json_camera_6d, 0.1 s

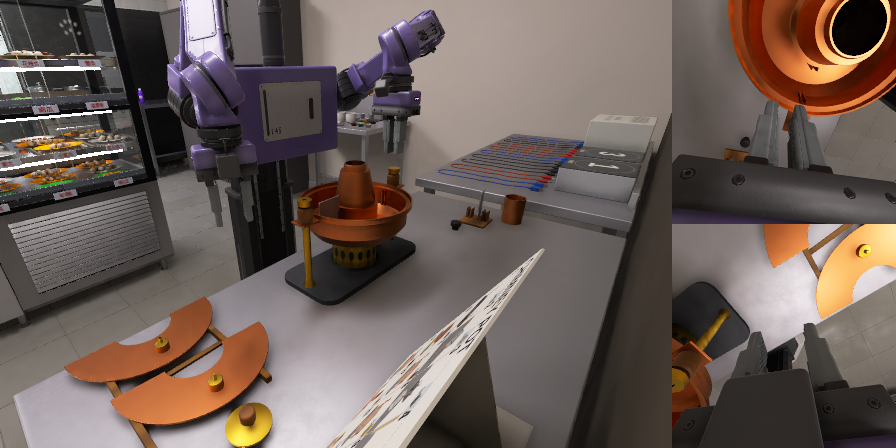R -179 -15 603, 2 91 42, -91 19 -37, 40. L 132 -175 793, 1 92 40, -77 -24 58, 14. Base. Camera 455, -2 -91 -41
{"right": {"position": [-0.179, -0.015, 0.603], "rotation": [0.413, 0.371, -0.832, -0.910, 0.189, -0.368], "gripper": 0.040}, "left": {"position": [0.132, -0.175, 0.793], "rotation": [-0.634, 0.318, -0.705, -0.773, -0.245, 0.585], "gripper": 0.014}, "base": [0.000, 0.000, 0.000]}

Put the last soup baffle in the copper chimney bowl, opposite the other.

{"right": {"position": [-0.179, -0.015, 0.603], "rotation": [0.413, 0.371, -0.832, -0.911, 0.188, -0.368], "gripper": 0.040}, "left": {"position": [0.191, -0.173, 0.837], "rotation": [-0.613, 0.331, -0.717, -0.790, -0.241, 0.564], "gripper": 0.014}, "base": [0.000, 0.000, 0.000]}
